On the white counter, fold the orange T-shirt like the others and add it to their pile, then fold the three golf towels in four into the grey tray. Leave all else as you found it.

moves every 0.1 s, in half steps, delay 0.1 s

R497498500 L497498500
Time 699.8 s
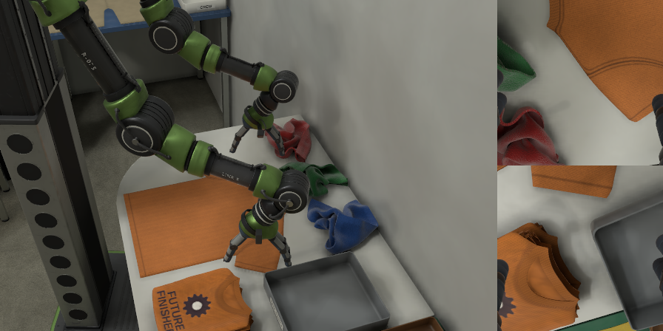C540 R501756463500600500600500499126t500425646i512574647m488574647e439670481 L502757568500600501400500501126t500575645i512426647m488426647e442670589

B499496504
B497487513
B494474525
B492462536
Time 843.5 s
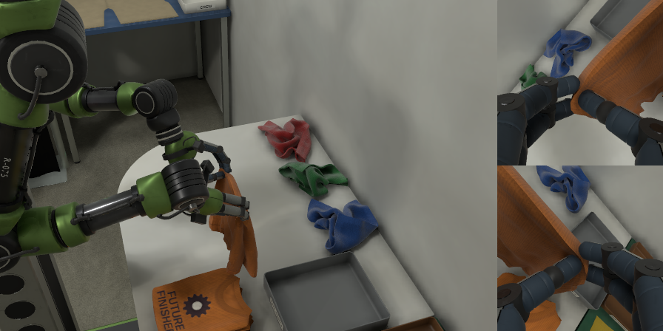C540 R490710455566565537575447460000t500493642i512507645m488509645e383675407 L480710487575565508462553424000t500507641i512491646m488490645e368681532

R537504442 L537504442500500497500
R532504449 L537504442
R522502464 L535504444500500497500
L532506449
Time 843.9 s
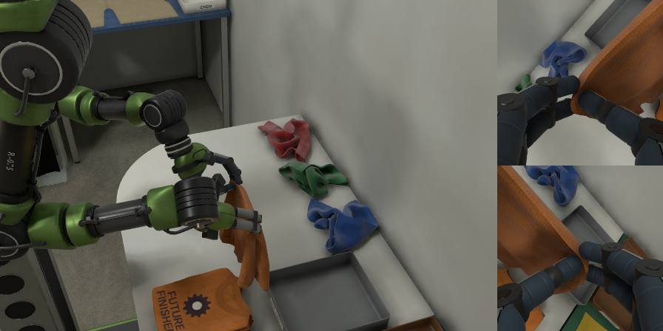C540 R497711445567564537574447459000t500493642i512507645m488509645e387677416 L486711478576564509464554424000t500507641i512491646m488490645e377683529

L521504463
Ri500480489 L510502480498500499500
hold
hold
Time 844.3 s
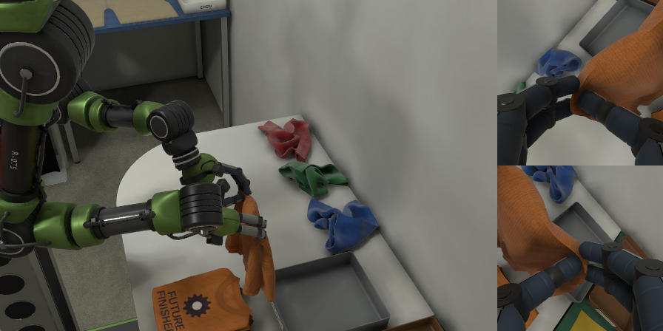C540 R498711443567564537574447459000t500493642i512507645m488509645e388677417 L491712471577563509464554424000t500507641i512491646m488490645e383683526

hold
R497500500
R497500500501500498500
hold
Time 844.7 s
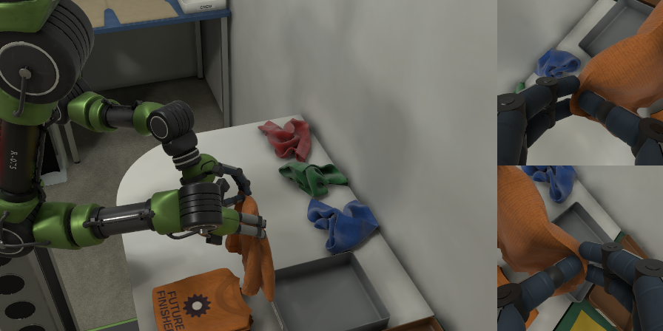C540 R498711443567564537574447459000t500493642i512507645m488509645e388677417 L491712471577563508464553423000t500507641i512491646m488490645e383683526

hold
R498500499 L497500500
R498502499 L497504500
R497508500 L497508500
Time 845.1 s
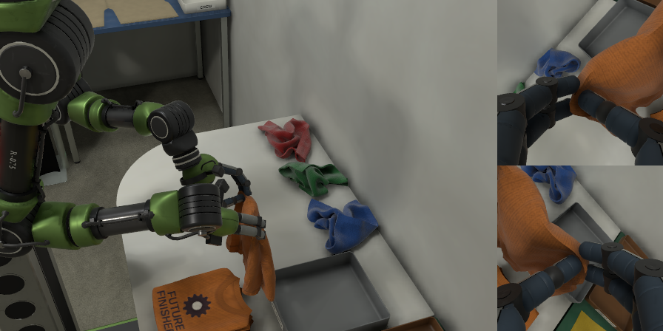C540 R498711443567564537574446459000t500493642i512507645m488509645e388677418 L491712471577563508464553423000t500507641i512491646m488490645e383683526

R499514502499500502500 L497514500
R497522500 L497520500499500502500
R497526500500500503500 L497526500
R496530499500500503500 L496530499499500504500
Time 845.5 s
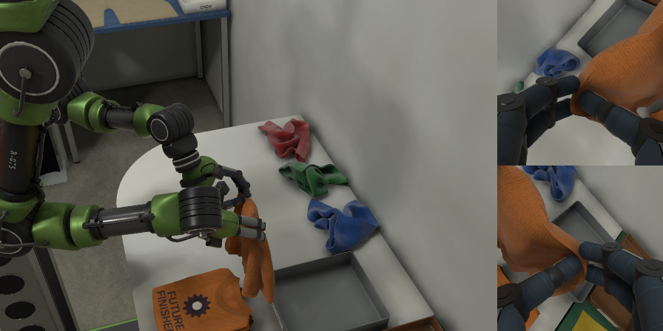C540 R498713443567564537574447459000t500493642i512507645m488509645e388677417 L491714471577563508464553423000t500507641i512491646m488490645e383683526

R494532498499500504500 L494532498
R494526498 L492532497499500504500
R494514498 L490530497
R496506499 L491524498
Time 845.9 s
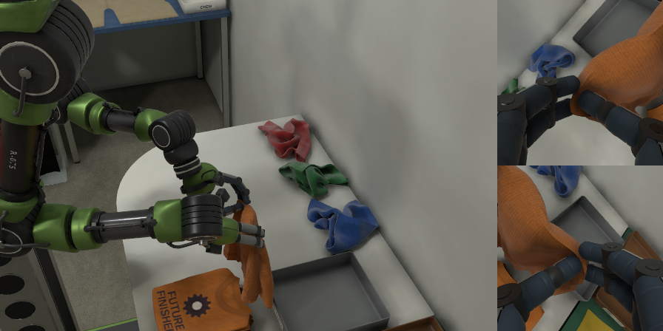C540 R497718443566566537575448459000t500493642i512507645m488509645e388677418 L490719470575565508463552423000t500507641i512491646m488490645e383683526

L494514498499500502500
hold
hold
hold
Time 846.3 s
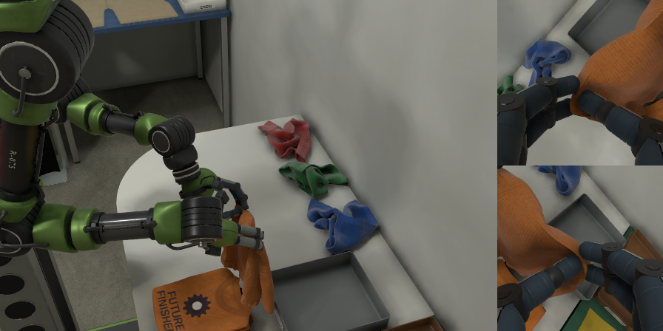C540 R497719443565566537575448459000t500493642i512507645m488509645e388677418 L489722470575566508462551423000t500507641i512491646m488490645e382683527

hold
hold
hold
hold
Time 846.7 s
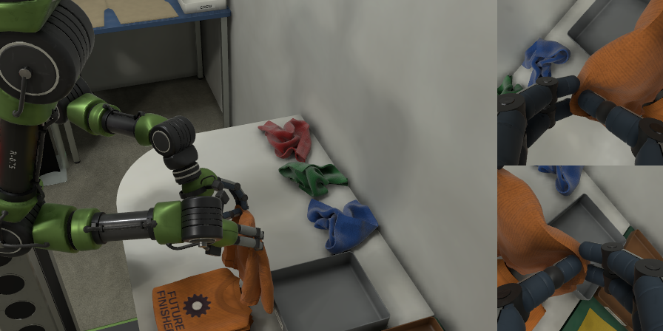C540 R497719443565566537575448459000t500493642i512507645m488509645e388677418 L489722470575566508462551423000t500507641i512491646m488490645e382683527

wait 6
R500498500 L499498502
R502498501 L502498501 B498500500
R505498504 L505498504 B497500500
R508498503 L508498503 B496500500
R509498505 L509498505 B495500500
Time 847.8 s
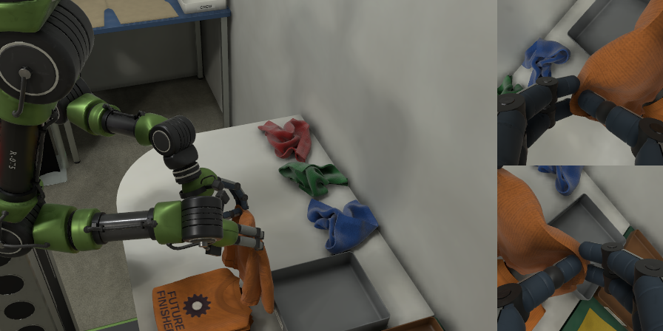C540 R497719443565566537575448459000t500493642i512507645m488509645e388677417 L489722470575566508462551423000t500507641i512491646m488490645e382683526

R512500504 L512500504 B493500500
R515500507 L516500505 B492500500
R518498506 L518500506 B491500500
R522498507 L521498509 B490500500
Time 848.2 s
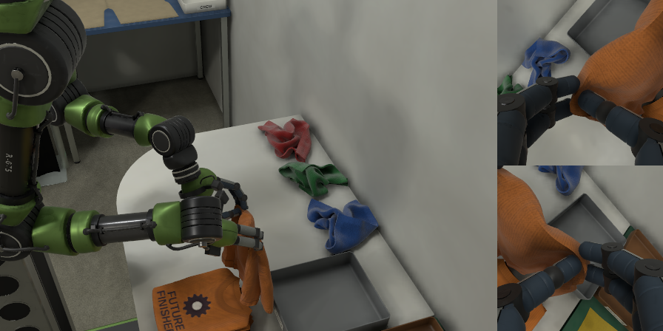C540 R497719443565566537575448459000t500493642i512507645m488509645e387678416 L489722470575566508462551423000t500507641i512491646m488490645e380683524

R524498508 L524498508 B489500500
R525498510 L525498510 B488500500
R528498509 L528498509 B488500500
R530500510 L530498510 B487500500
